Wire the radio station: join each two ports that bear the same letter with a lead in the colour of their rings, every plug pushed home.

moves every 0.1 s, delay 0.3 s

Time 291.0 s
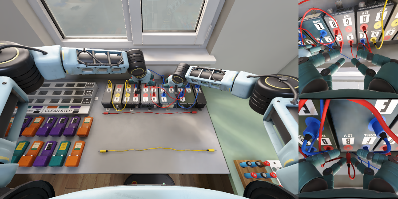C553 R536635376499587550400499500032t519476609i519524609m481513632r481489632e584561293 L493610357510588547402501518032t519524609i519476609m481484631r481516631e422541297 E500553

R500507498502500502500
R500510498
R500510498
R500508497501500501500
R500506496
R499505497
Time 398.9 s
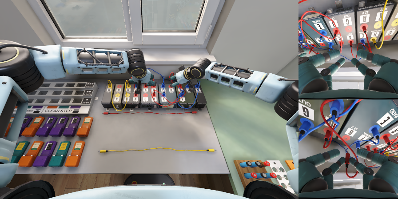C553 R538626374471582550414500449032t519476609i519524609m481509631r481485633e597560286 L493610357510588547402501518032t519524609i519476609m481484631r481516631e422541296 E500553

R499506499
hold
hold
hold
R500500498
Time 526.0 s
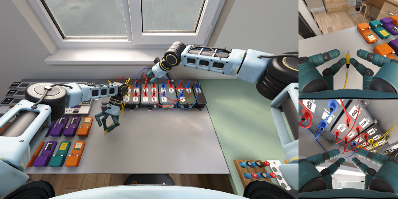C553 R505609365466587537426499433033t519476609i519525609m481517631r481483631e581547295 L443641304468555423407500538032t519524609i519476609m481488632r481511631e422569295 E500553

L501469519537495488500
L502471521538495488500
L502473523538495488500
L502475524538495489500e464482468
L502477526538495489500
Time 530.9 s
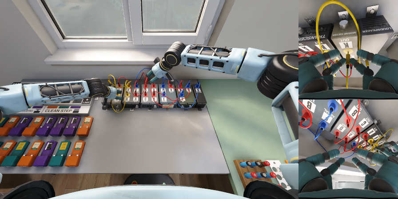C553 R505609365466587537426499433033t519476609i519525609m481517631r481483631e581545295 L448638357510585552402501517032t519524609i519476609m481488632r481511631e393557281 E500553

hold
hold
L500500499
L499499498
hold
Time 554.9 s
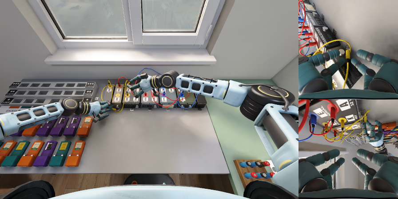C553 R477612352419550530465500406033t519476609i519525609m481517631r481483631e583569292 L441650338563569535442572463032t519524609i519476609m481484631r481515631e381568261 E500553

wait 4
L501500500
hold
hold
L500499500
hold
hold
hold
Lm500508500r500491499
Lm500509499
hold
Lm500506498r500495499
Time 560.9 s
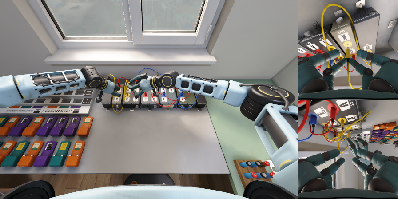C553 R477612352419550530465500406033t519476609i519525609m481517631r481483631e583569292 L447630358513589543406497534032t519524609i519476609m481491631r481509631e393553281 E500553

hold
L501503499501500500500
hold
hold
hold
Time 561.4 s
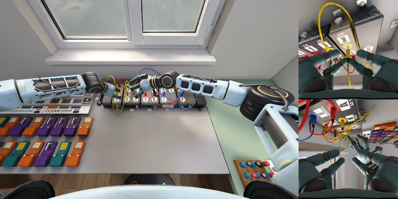C553 R477613352419550530465500406033t519476609i519525609m481517631r481483631e583569292 L447633358514587548406496534032t519524609i519476609m481491631r481509631e392554280 E500553

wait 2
L500499499500500499500
L500500499499500498500
hold
L500501499
hold
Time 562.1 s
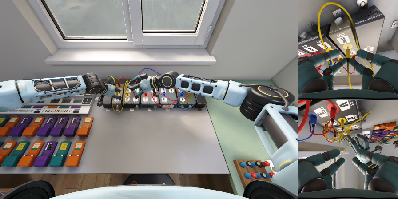C553 R477613352419550530465500406033t519476609i519525609m481517631r481483631e583569292 L447634358514586549406496534032t519524609i519476609m481491631r481509631e392554280 E500553

L501501499m500504499r500497499
Lm500507498r500495499
L500501499m500510497r500493498
Lm500513496r500489497
L500501498m500515494r500486495
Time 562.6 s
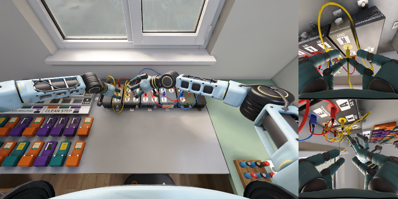C553 R477613352419550530465500406033t519476609i519525609m481517631r481483631e583569292 L447634358515586548406498534032t519524609i519476609m481490631r481509631e392555280 E500553

L501501499m500517493r500483493
hold
L501502499500500500500
hold
hold
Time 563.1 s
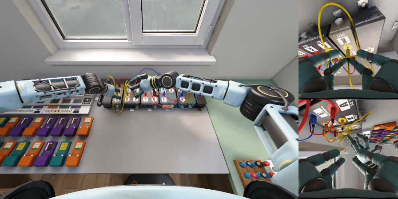C553 R477613352419550530465500406033t519476609i519525609m481517631r481483631e583569292 L447634358515586548406498534032t519524609i519476609m481491632r481509632e392555280 E500553

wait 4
Lm500506495r500492495
Lm500508494
hold
Lm500513492
Lm500517490r500492496
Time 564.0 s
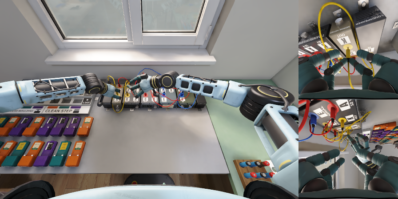C553 R477613352419550530465500406033t519476609i519525609m481517631r481483631e583569292 L447634358516586548406498534032t519524609i519476609m481491632r481510632e392555280 E500553

Lm500521489
hold
hold
hold
hold
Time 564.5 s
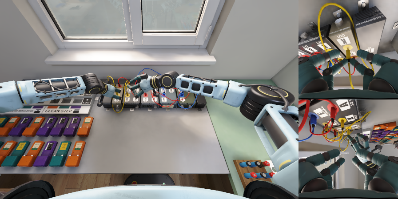C553 R477613352419550530465500406033t519476609i519525609m481517631r481483631e583569292 L447635358515586548406498534032t519524609i519476609m481493629r481511631e392555280 E500553

L501500499
L501501499
L501502500
hold
L501503499
L501503499
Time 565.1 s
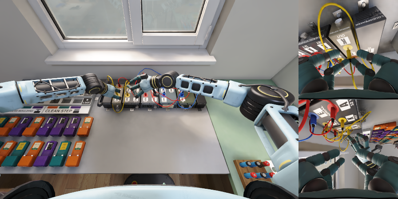C553 R477613352419550530465500406033t519476609i519525609m481517631r481483631e583569292 L447635358515586548406498534032t519524609i519476609m481496628r481514631e392555280 E500553

hold
Lm500498502
Lm500495503
L500502499m500494504
L500502500m500497503r500490496
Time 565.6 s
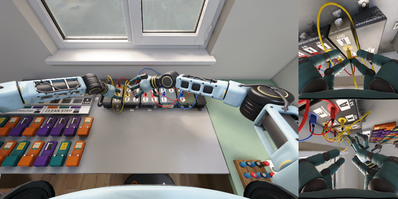C553 R477613352419550530465500406033t519476609i519525609m481517631r481483631e583569293 L447635358515586548406498534032t519524609i519476609m481498627r481515631e392555280 E500553

L500503500m500502501
L501502500m500509498r500494496
L501502499
L500502499
L499502499
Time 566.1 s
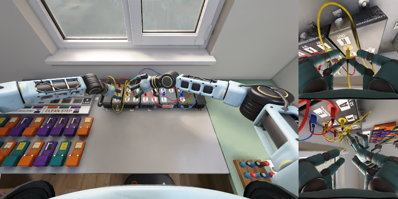C553 R477613352419550530465500406033t519476609i519525609m481517631r481483631e583569293 L447635358516586548406498534032t519524609i519476609m481489632r481509629e392555280 E500553

L498502499
hold
hold
hold
L498503499
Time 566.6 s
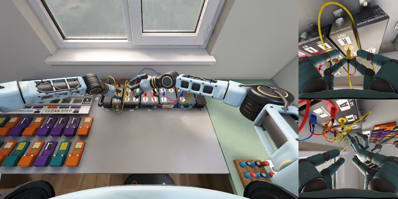C553 R477613352419550530465500406033t519476609i519525609m481517631r481483631e583569293 L448635358516586548406498534032t519524609i519476609m481491632r481510629e392556280 E500553

hold
L497504499
hold
L498505499
hold
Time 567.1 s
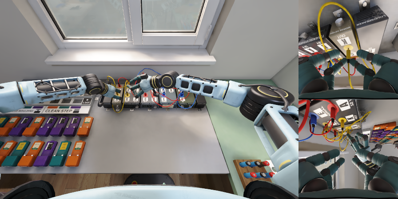C553 R477613352419550530465500406033t519476609i519525609m481517631r481483631e583569293 L448635358516586548406498534032t519524609i519476609m481491632r481511629e392556280 E500553

L499504499r500493496
hold
L498504499
L498503500r500492496
L498503501
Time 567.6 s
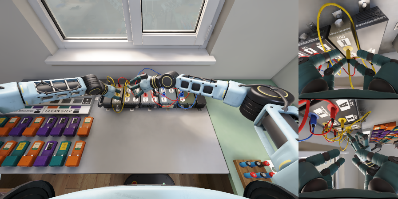C553 R477613352419550530465500406033t519476609i519525609m481517631r481483631e583569293 L447636358516586548406498534032t519524609i519476609m481491632r481511629e392556280 E500553

L499503501
hold
L499503499
hold
hold
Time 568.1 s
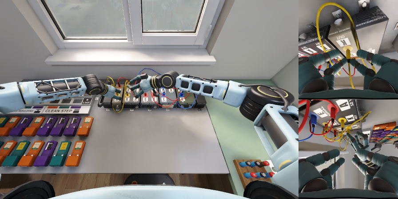C553 R477613353419550530465500406033t519476609i519525609m481517631r481483631e583569293 L447636359516586548406498534032t519524609i519476609m481491632r481511629e392556280 E500553

hold
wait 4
L498506499
L498508499
L498511499
L498514499
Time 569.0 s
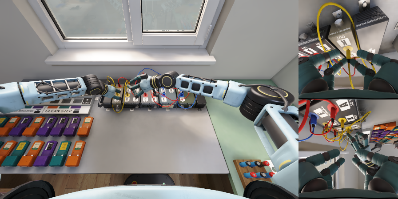C553 R477613352419550530465500406033t519476609i519525609m481517631r481483631e583569293 L447636358516586548406498534032t519524609i519476609m481491632r481511629e392556280 E500553

L497516499
L496517498
L498514498
L499513498
L499507501r500492497
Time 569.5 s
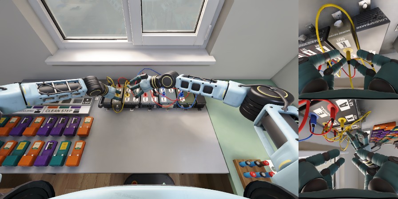C553 R477613353419550530465500406033t519476609i519525609m481517631r481483631e582569293 L447638359516586549406498534032t519524609i519476609m481489633r481511627e392557281 E500553

L499503501r500492496
hold
L499501500
L500495499
L501489498
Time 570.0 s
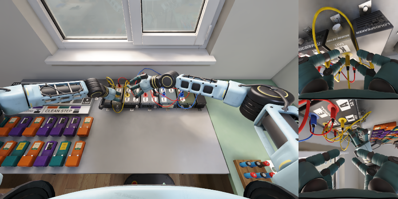C553 R477613352419550530465500406033t519476609i519525609m481517631r481483631e583569293 L447641358516586548406498534032t519524609i519476609m481487633r481511627e393558281 E500553

L502487498
hold
hold
hold
hold
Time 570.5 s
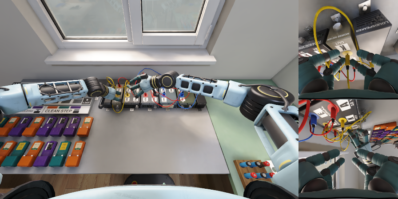C553 R477613352419550530465500406033t519476609i519525609m481517631r481483631e583569292 L447640358515587548406498534032t519524609i519476609m481487634r481511627e393557280 E500553

hold
hold
Lm500507496r500490500
Lm500512493r500489501
hold
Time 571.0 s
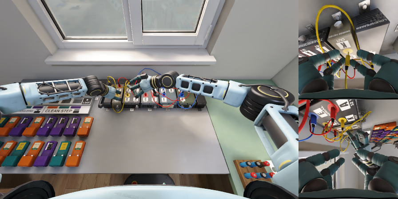C553 R477613352419550530465500406033t519476609i519525609m481517631r481483631e583569292 L447638358515586548406498534032t519524609i519476609m481487634r481510626e392557280 E500553

Lm500515493r500491499
Lm500513495r500490497
Lm500507497
Lr500494498
hold
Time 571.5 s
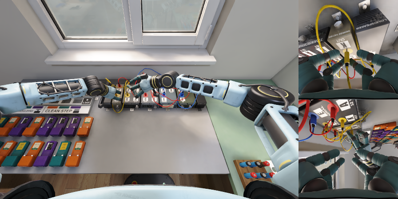C553 R477613352419550530465500406033t519476609i519525609m481517631r481483631e583569292 L447638358515586548406498534032t519524609i519476609m481492630r481505629e392557280 E500553

hold
Lm500485500r500516501
Lm500485501r500515501
Lm500484501r500515501
Lm500488501r500514500
hold
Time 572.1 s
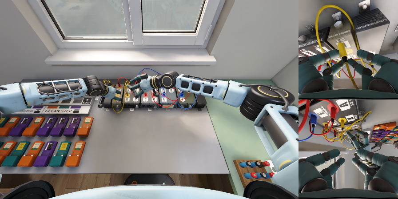C553 R477613352419550530465500406033t519476609i519525609m481517631r481483631e583569292 L447638358515586548406498534032t519524609i519476609m481488630r481509630e392557280 E500553

Lr500507500
hold
hold
hold
L499499497
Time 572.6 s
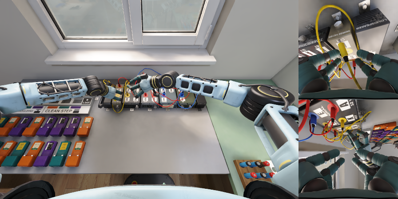C553 R477613352419550530465500406033t519476609i519525609m481517631r481483631e583569292 L447638358515586548406498534032t519524609i519476609m481473631r481527631e392557280 E500553

L497498494
L494497489
L490497485
L487496481
L485495479
L484494478
L484493478
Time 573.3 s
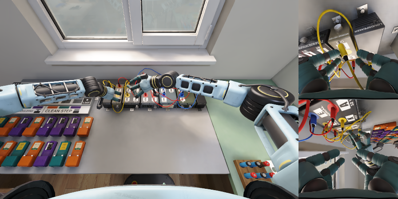C553 R477613352419550530465500406033t519476609i519525609m481517631r481483631e583569292 L446637355515586548406498534032t519524609i519476609m481473631r481527631e390556278 E500553

L484491479
L485488480
L488485480
L490482481
L493480482
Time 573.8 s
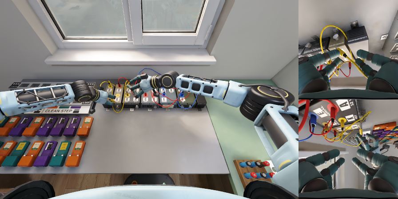C553 R477613352419550530465500406033t519476609i519525609m481517631r481483631e583569292 L439635347515586548406498534032t519524609i519476609m481473631r481527631e383555270 E500553

L495477484
L497477485
L498477486
L499479488
L500482489
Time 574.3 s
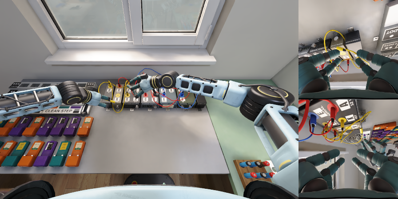C553 R477613352419550530465500406033t519476609i519525609m481517631r481483631e583569292 L435628340515586548406498534032t519524609i519476609m481473631r481527631e378553261 E500553

L501487492
L501491495
hold
L501497498
L501498499
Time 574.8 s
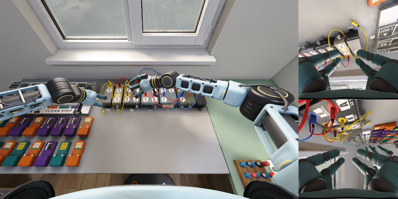C553 R477613352419550530465500406033t519476609i519525609m481517631r481483631e583569292 L434620336515586548406498534032t519524609i519476609m481473631r481527631e376552255 E500553

L501498499
hold
hold
hold
Lm500512500r500488500
hold
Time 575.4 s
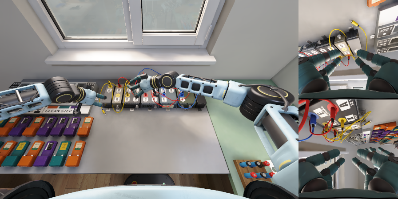C553 R477613352419550530465500406033t519476609i519525609m481517631r481483631e583569292 L434619335515586548406498534032t519524609i519476609m481473631r481527631e376552254 E500553

Lm500510500r500490500
hold
hold
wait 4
L500503498499498500500
L498507497497495499500
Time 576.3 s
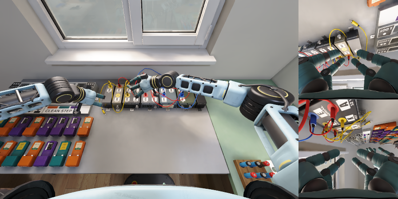C553 R477613352419550530465500406033t519476609i519525609m481517631r481483631e583569292 L434619335515586548406498534032t519524609i519476609m481484631r481516631e376552254 E500553

L498512496492487499500
Re500501500 L498516496487479498500e509497522
L499518496483472498500e513496530
L499519497480468498500
L499520498479466498500
L500521498478465497500
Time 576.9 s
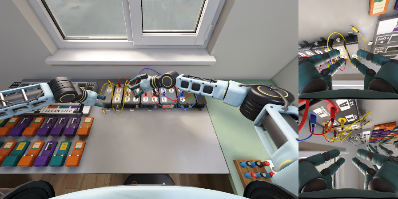C553 R477613352419550530465500406033t519476609i519525609m481517631r481483631e583569293 L433623335510590542402502520032t519524609i519476609m481484631r481516631e377552257 E500553

L500521500479465497500
L500521500479466497500
L499526501482471498500
L498532500486477499500e519511523
L497534500492486499500
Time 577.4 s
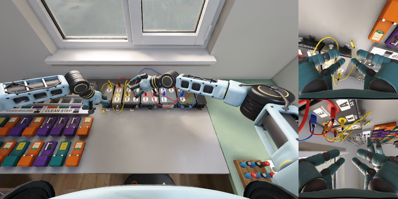C553 R477613352419550530465500406033t519476609i519525609m481517631r481483631e583569292 L432632334500599516404505472032t519524609i519476609m481484631r481516631e383551270 E500553

L497532500
L498524500
L499516499
L500509499
hold
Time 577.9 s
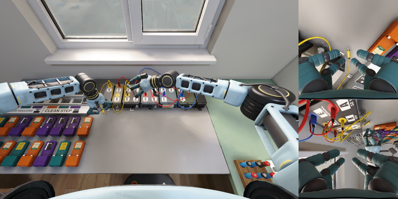C553 R477612352419550530465500406033t519476609i519525609m481517631r481483631e583568292 L431644334500600500415500448032t519524609i519476609m481484631r481516631e390555277 E500553

hold
L501500499
L501500499
hold
hold
hold
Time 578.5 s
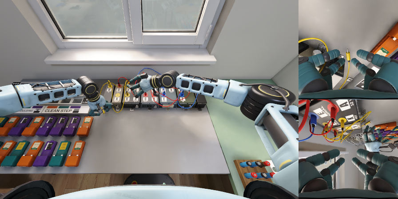C553 R477612352419550530465500406033t519476609i519525609m481517631r481483631e583568292 L431648334500600500415500448032t519524609i519476609m481484631r481516631e391557278 E500553

L500502499
L500506499
L500512499500499500500
L501515499
L501516499
L501514499500499500500
L501511499
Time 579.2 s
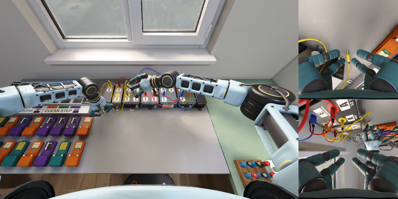C553 R477612352419550530465500406033t519476609i519525609m481517631r481483631e583568292 L431650334500600500415500448032t519524609i519476609m481484631r481516631e391558279 E500553

L500507499
L500504499
hold
hold
Lr500499500
